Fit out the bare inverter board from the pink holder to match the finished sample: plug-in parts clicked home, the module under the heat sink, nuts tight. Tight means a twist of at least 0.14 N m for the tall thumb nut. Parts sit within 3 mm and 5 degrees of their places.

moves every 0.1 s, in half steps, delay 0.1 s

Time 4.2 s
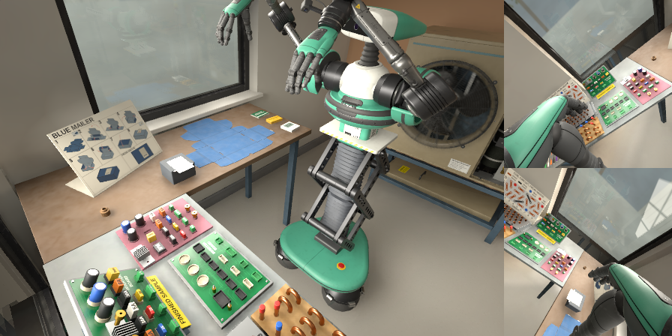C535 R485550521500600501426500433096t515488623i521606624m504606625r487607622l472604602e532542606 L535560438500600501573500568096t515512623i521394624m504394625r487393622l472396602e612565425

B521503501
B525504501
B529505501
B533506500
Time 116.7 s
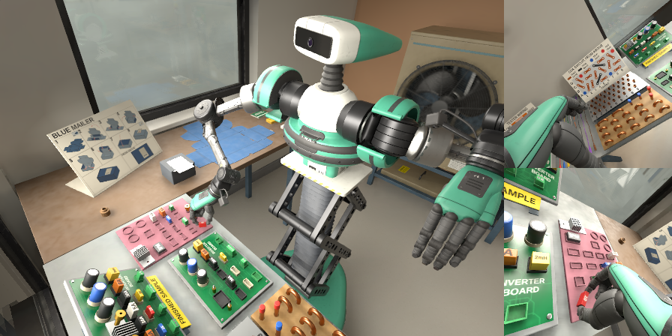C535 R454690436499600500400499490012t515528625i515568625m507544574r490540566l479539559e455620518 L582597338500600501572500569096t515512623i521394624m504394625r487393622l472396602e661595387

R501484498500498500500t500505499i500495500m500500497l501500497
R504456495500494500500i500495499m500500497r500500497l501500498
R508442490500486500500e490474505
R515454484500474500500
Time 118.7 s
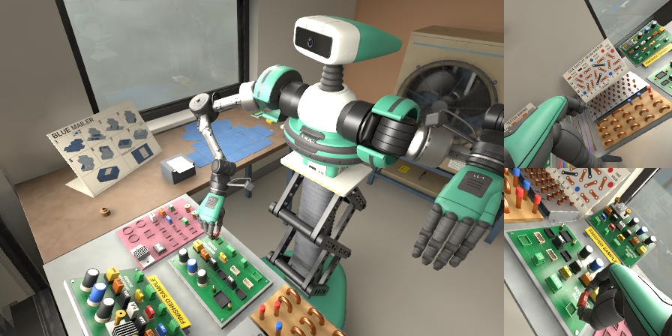C535 R470680413500600502464501407012t515529625i515567625m507544569r490541561l479541555e451612514 L582597338500600501572500569096t515512623i521394624m504394625r487393622l472396602e661595387

R519498471498462499500
R519500471500462500500
R518498468500462500500e492488469
R520500469500462500500e491486467
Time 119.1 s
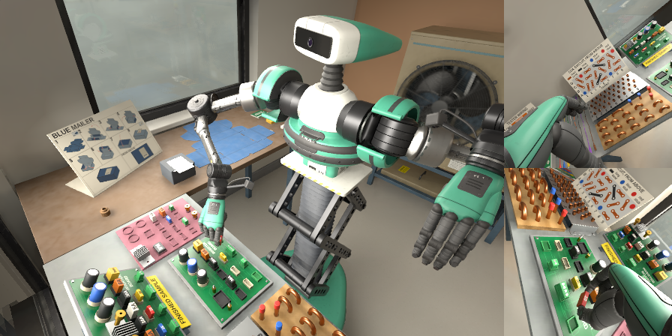C535 R473680408499600501487501401012t515529625i515567625m507544569r490541561l479541555e451612511 L582597338500600501572500569096t515512623i521394624m504394625r487393622l472396602e661595387

R520498469500460500500
R519500471501460498500
R518498468500462500500
R520500469500462500500
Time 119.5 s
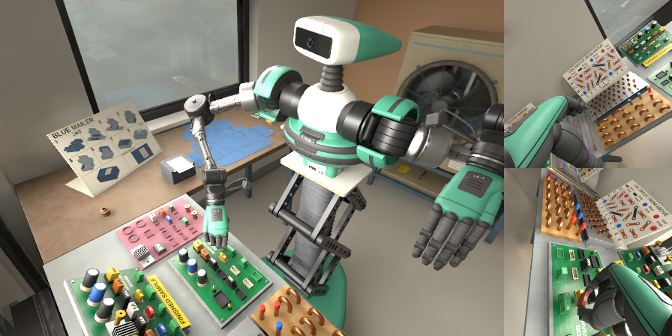C535 R478681401499600502518502402012t515529625i515567625m507544569r490541561l479541555e449609502 L582597338500600501572500569096t515512623i521394624m504394625r487393622l472396602e661596387

R520500469500462500500
R520500469500460500500
R520500469498460499500
R520498469498462499500e507500453
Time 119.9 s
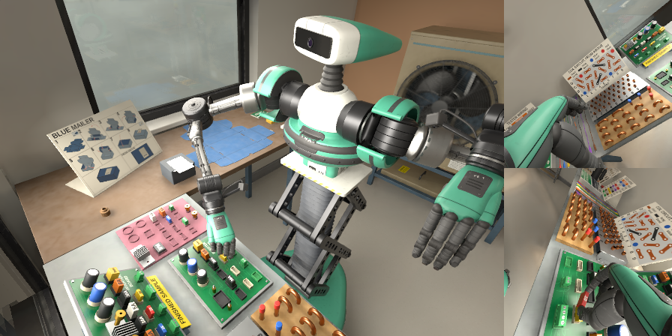C535 R481681395499600502541502409012t515529625i515567625m507544569r490541561l479541555e449609495 L582597338500600501572500569096t515512623i521394624m504394625r487393622l472396602e661596387

R522502470500462500500
R520502469500462500500
R518514475500468500500
R514524480498476499500
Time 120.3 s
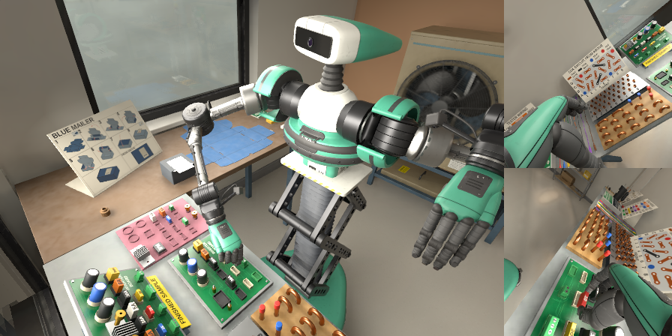C535 R486682388499600501565502424012t515529625i515567625m507544569r490541561l479541555e452611483 L582597338500600501572500569096t515512623i521394624m504394625r487393622l472396602e661595387

R511528487500484500500
R505516493500492500500
hold
hold
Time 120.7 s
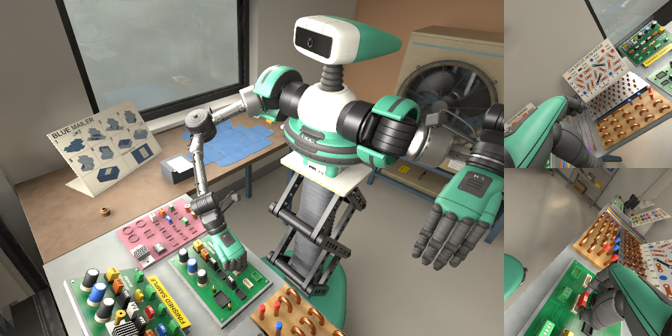C535 R487686386499600501570502429012t515529625i515567625m507544569r490541561l479541555e454614480 L582597338500600501572500569096t515512623i521394624m504394625r487393622l472396602e661595387

hold
R495498502499502497500
R492500504498504495500
hold
hold
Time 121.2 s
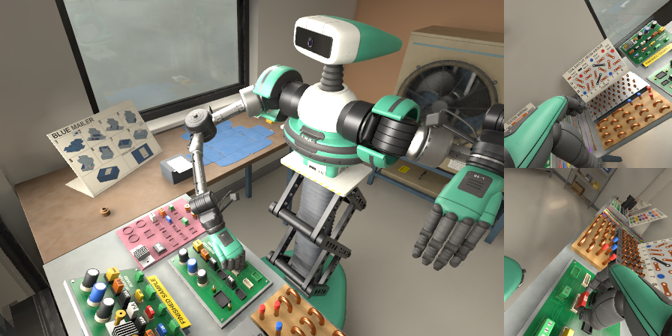C535 R486685387501600500569499428012t515529625i515567625m507544569r490541561l479541555e453614481 L582597338500600501572500569096t515512623i521394624m504394625r487393622l472396602e661595387

hold
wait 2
R500502500
R500508500
R500514500
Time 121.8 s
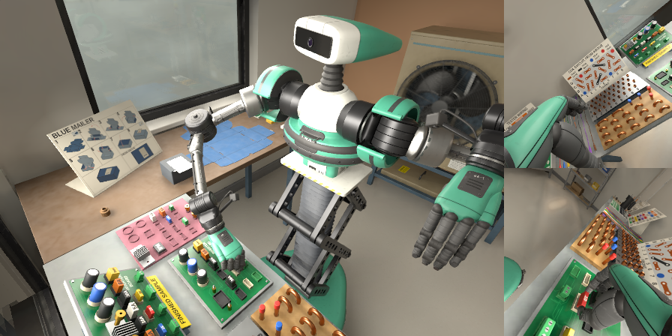C535 R486686387501600500569499427012t515529625i515567625m507544569r490541561l479541555e453614481 L582597338500600501572500569096t515512623i521394624m504394625r487393622l472396602e661595387

R500514500
R500510500
R500506500
hold
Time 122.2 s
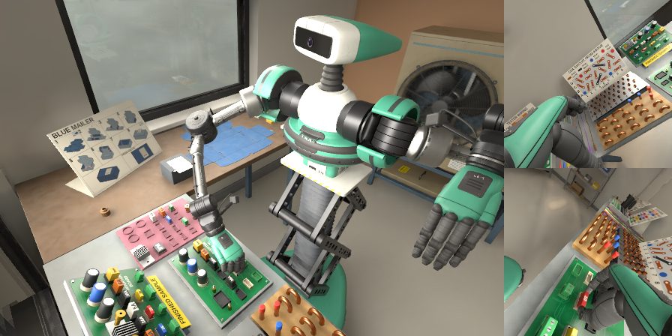C535 R486688387501600500569499428012t515529625i515567625m507544569r490541561l479541555e454616481 L582597338500600501572500569096t515512623i521394624m504394625r487393622l472396602e661595387

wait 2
Rt500503500i500498500
R500502500t501500500i501500500
Rt500499500i500501500
Rt500498500i500502500
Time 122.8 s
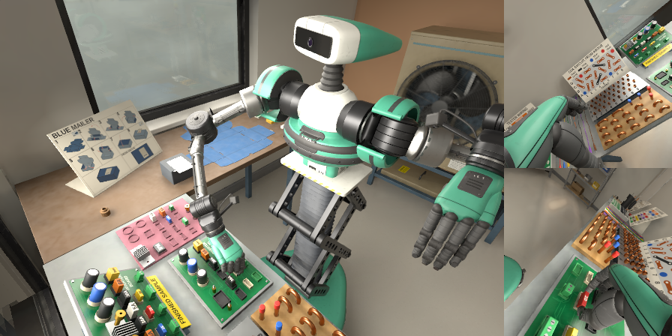C535 R486689387501600500569499427013t515528625i515568625m507544569r490541561l479541555e454616481 L582597338500600501572500569096t515512623i521394624m504394625r487393622l472396602e661595387

Rt500498500i500502500
R499494502t500497500i500503500
R497468503500504500500t500495500m500500502r500500502l500500501e489478507
R491440507500508500500m500500504l500500502
R473436520500516500500m500500504r500500502
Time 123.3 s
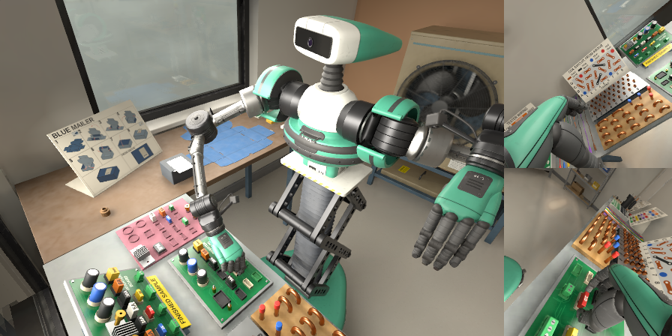C535 R486687387501600500568499427018t515524625i515571625m507544569r490541561l479541555e453615482 L582597338500600501572500569096t515512623i521394624m504394625r487393622l472396602e661595387

R459452536502526501500m499500503r500500502l500500502
R445474545502536501500r500500502
R441490548500538500500m500500501r500500502
R439498548500538500500m500500501l500499501
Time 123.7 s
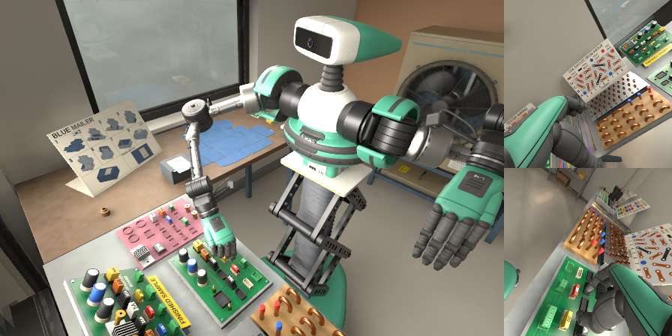C535 R479677393501600501555500417021t515522625i515572625m506544573r490541564l478540558e449608492 L582597338500600501572500569096t515512623i521394624m504394625r487393622l472396602e661596387

R441500548502538501500r500499501e494480566
R441500548502540501500l501499501e498478563
R441500550500540500500
R441500550500540500500
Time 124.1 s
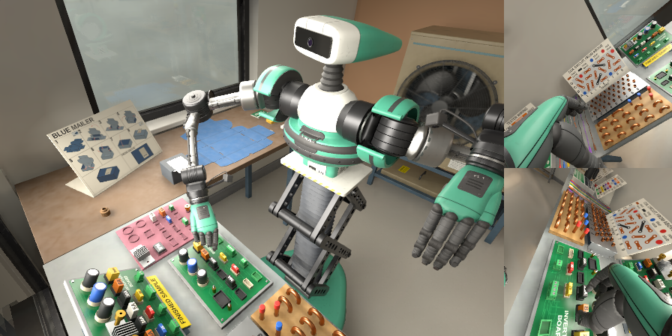C535 R467677403501600500531500405021t515522625i515572625m506543574r490540566l478539559e448605505 L582597338500600501572500569096t515512623i521394624m504394625r487393622l472396602e661595387

R441502550502540501500
R441500548502538501500
R441500548502538501500
R443498549500540500500
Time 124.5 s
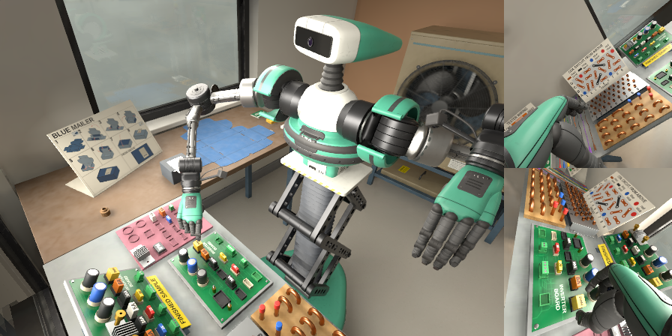C535 R453677414501600500500500400021t515522625i515572625m506543574r490540566l479539559e450602520 L582597338500600501572500569096t515512623i521394624m504394625r487393622l472396602e661595387

R443500549499540502500
R443500549499538502500
R443500549502538501500
R444500547502540501500
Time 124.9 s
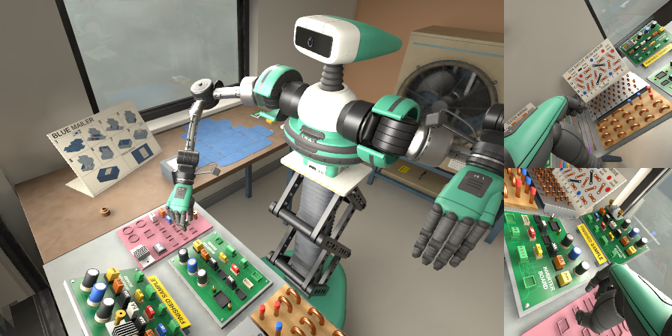C535 R443677423500600500476500403021t515522625i515572625m506543574r490540566l479539559e453601527 L582597338500600501572500569096t515512623i521394624m504394625r487393622l472396602e661595387

R444500547500540500500
R446500548500540500500
R446502548502538501500
R447508544502536501500
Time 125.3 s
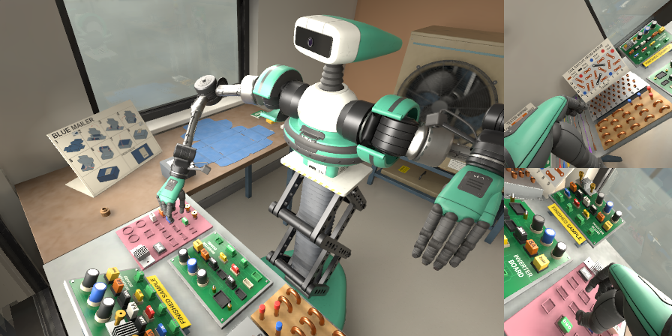C535 R431677434500600500447500415021t515522625i515572625m506543574r490540566l479539559e456600535 L582597338500600501572500569096t515512623i521394624m504394625r487393622l472396602e661595387

R450518541500534500500
R463534531500528500500
R475546521500518500500
R490536509
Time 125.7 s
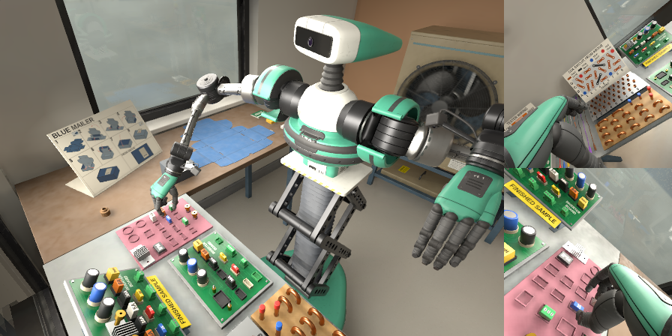C535 R423680441500600500431500427021t515522625i515572625m506543574r490540566l479539559e457600536 L582597338500600501572500569096t515512623i521394624m504394625r487393622l472396602e661595387

hold
R500500500
hold
R500500500
R500506500t501507500i500495500
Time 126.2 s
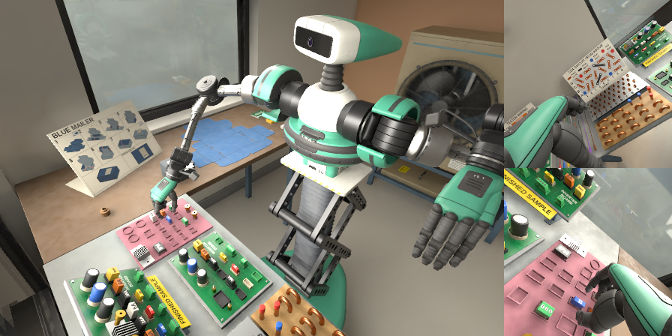C535 R421685443500600501429501429021t515522625i515572625m506543574r490540566l479539559e457601536 L582597338500600501572500569096t515512623i521394624m504394625r487393622l472396602e661595387

R498516499e495500492
R498524499499498502500t500506500i500495500
R498526499t500504500i500495500
R502522501t500504499i500496499
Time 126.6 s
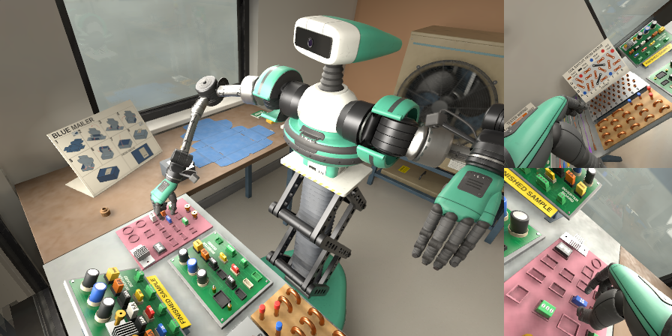C535 R421688442500600500429500429012t515528625i515567626m506543574r490540566l479539559e456602534 L582597338500600501572500569096t515512623i521394624m504394625r487393622l472396602e661596387

R502512501t500502500i500498500
Rt500503499i500497499
Rt500506498i500493498m500500498r500500498l500500499
Rt500499500i500499500m500500501r500500501l500500501
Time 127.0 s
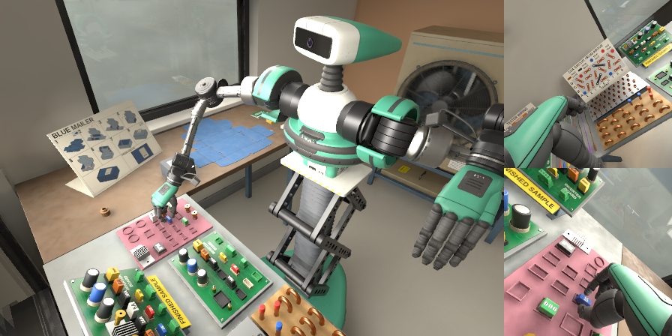C535 R421691443499600500430500429007t515532624i516564625m506544574r490540566l479539559e456603534 L582597338500600501572500569096t515512623i521394624m504394625r487393622l472396602e661596387

Rt500500501i500501501m500500501r500500501l500500501
Rt500501501i500500501
Rt500504500i500497500
Rt499505500i500496500
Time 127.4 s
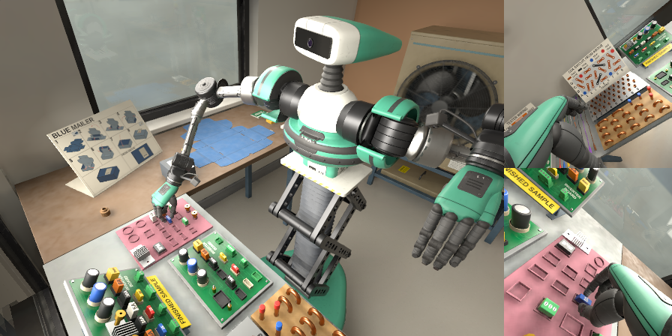C535 R421691443499600500430500429003t516534624i516561625m506543574r490540566l478539560e456603534 L582597338500600501572500569096t515512623i521394624m504394625r487393622l472396602e661596387

Rt499504500i500496500
Rt500504500i501496500
Rt501503499i501497499m500500499r500500499l500500499
Rt501504498i501497498m500500497r500500497l501500498
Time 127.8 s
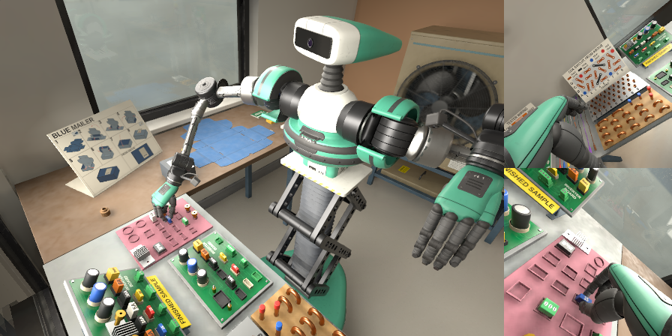C535 R421690443499600500430500429000t515537625i516558626m506544574r490540566l478539560e456603534 L582597338500600501572500569096t515512623i521394624m504394625r487393622l472396602e661596387

R500496500t500506498i500495498l501500497
R507470494m500500497r500500497
R516442487m500500497l500500498
R539438465
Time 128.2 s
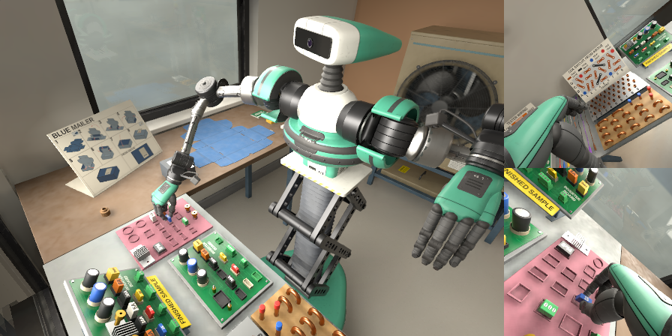C535 R422685441499600500430499429000t515538624i516558625m506544570r490540563l479539557e456601535 L582597338500600501572500569096t515512623i521394624m504394625r487393622l472396602e661596387

R563454447503500499500t501505499m500500498r500501498l500501499
R582474430
R588490424
R592500421e478524428
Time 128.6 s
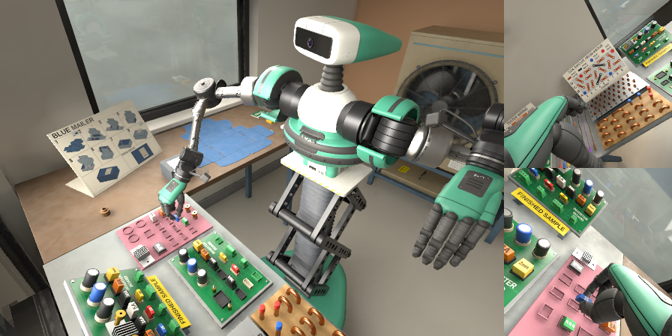C535 R434679431499600501430500429000t515538625i516558625m506544569r490541561l479540555e454602531 L582597338500600501572500569096t515512623i521394624m504394625r487393622l472396602e661596387

R592500421
R592498421501502498500
R593500422
R593500422e499532399
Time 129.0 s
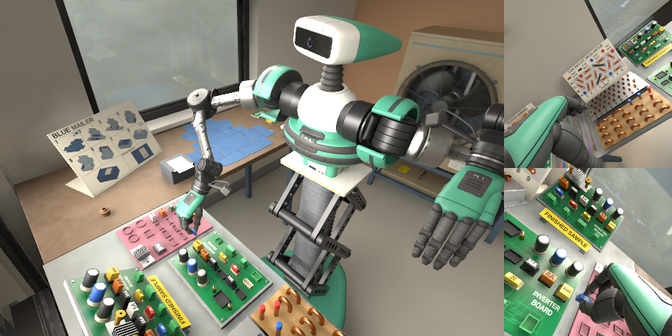C535 R453679415500600501429501430000t515538625i516558625m506544569r490541561l479540555e450608515 L582597338500600501572500569096t515512623i521394624m504394625r487393622l472396602e661595387

R592500421e505528395
R592498421e514530394
R593500422e523530393
R593500422e532526392
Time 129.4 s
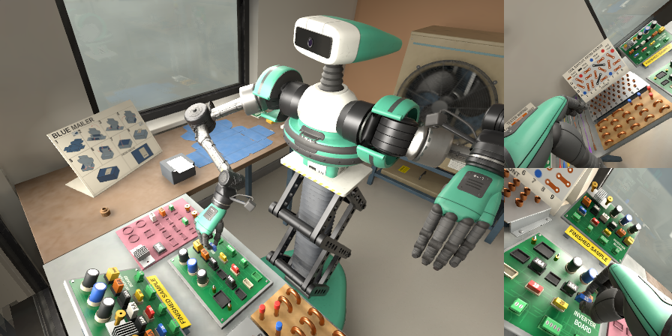C535 R471679398501600501429501430000t515538625i516558625m506544569r490541561l479540555e451614495 L582597338500600501572500569096t515512623i521394624m504394625r487393622l472396602e661595387

R591500423500502500500e540522393
R588504426e548522401
R582510430e553520411
R563526445
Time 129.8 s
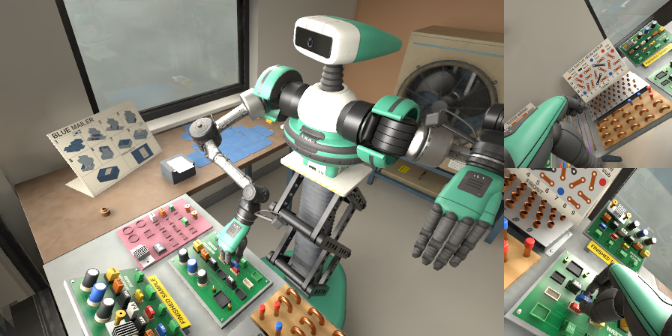C535 R489679383501600501428501431000t515538625i516558625m506544569r490541561l479540555e458619473 L582597338500600501572500569096t515512623i521394624m504394625r487393622l472396602e661595387

R544538463
R519530484
R506510496
R500500500
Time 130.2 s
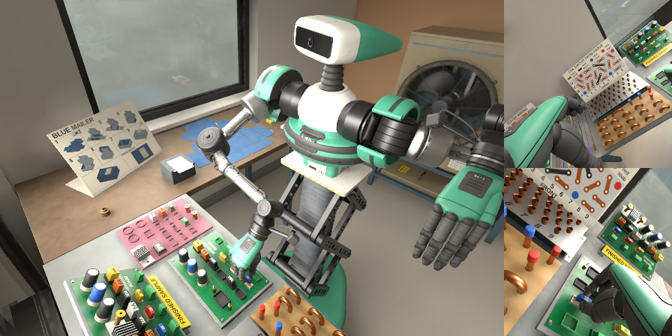C535 R497685376500600501428501430000t515538625i516558625m506544569r490541561l479540555e466623463 L582597338500600501572500569096t515512623i521394624m504394625r487393622l472396602e661595387

hold
hold
R501502503497502503500
R502504505494504504500
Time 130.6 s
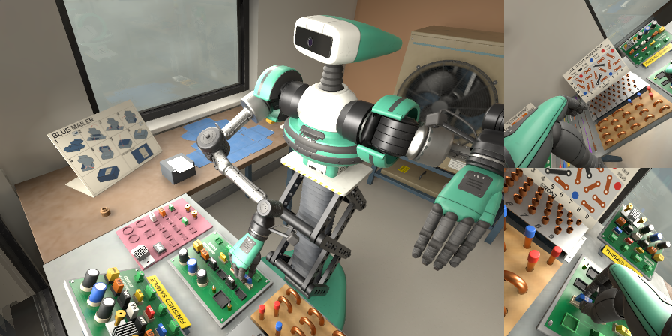C535 R497685376500600500428500431000t515538625i516558625m506544569r490541561l479540555e466623463 L582597338500600501572500569096t515512623i521394624m504394625r487393622l472396602e661595387

R502510505
R499512502
R498514499499500502500
R500512500
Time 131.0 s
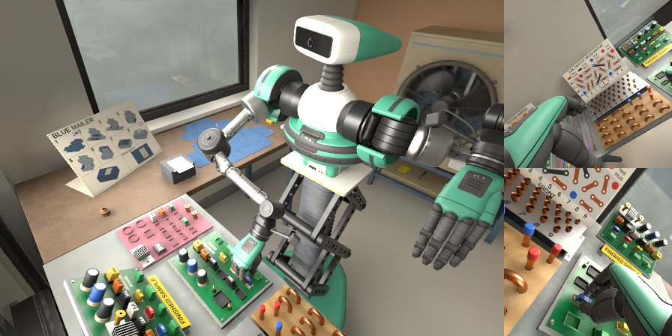C535 R497687376498600498427498432000t515538625i516558625m506544569r490541561l479540555e467625464 L582597338500600501572500569096t515512623i521394624m504394625r487393622l472396602e661595387

hold
R500502500
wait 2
Rt501503499i500498499
R500502500t500499500i500499500
Ri500501500
Rt500498500i500502500
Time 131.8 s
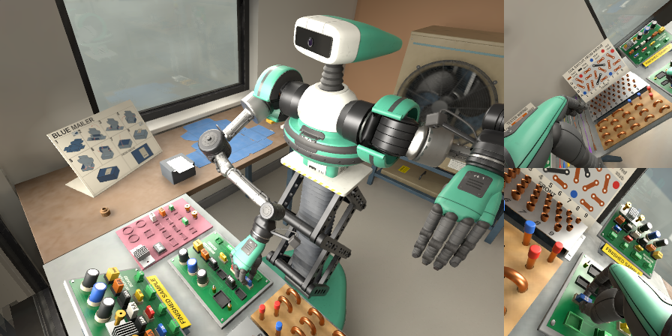C535 R497688376498600498427497432000t515537625i516558625m506544569r490541561l479540555e467625464 L582597338500600501572500569096t515512623i521394624m504394625r487393622l472396602e661595387

Rt500498500i500503500
R499496502t500497500i499503500
R489476511t500493500i499505500m500500502r500500502l500500501
R476456523i499503500m500499503l500499502e471476521
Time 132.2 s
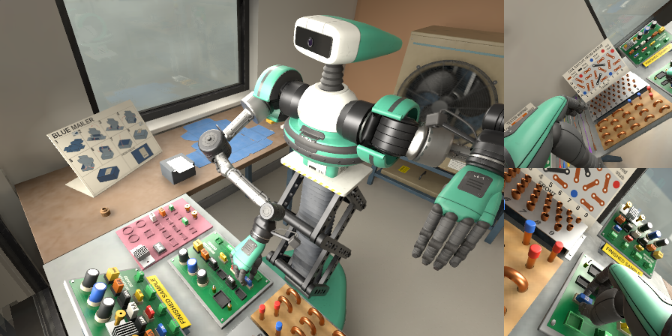C535 R497688376498600498427497432003t515535625i516561625m506544569r490541561l479540555e467625464 L582597338500600501572500569096t515512623i521394624m504394625r487393622l472396602e661595387

R458458544t500496500m500499503r500500502l500499503e455472545
R440476563t500499500m500500502r500500502e449476568
R427492575503498499500m500500502r500500502e450480588
R421498579m500500502r500500502l501500501e455478596
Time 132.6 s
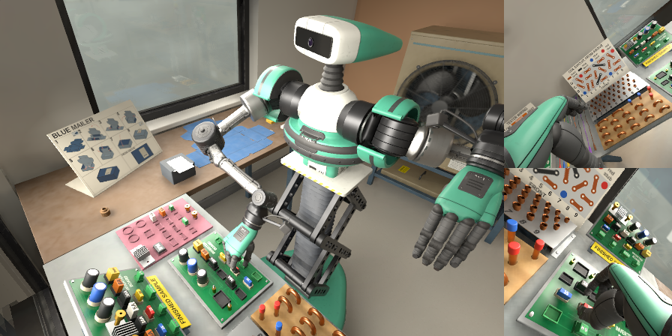C535 R490681384498600498427497432009t515529625i515564625m506543572r490541564l478539558e460621472 L582597338500600501572500569096t515512623i521394624m504394625r487393622l472396602e661595387

R420498581e462476601
R422500582r500500501e470474604
R422500582e478470605
R422500582503498499500e485466603
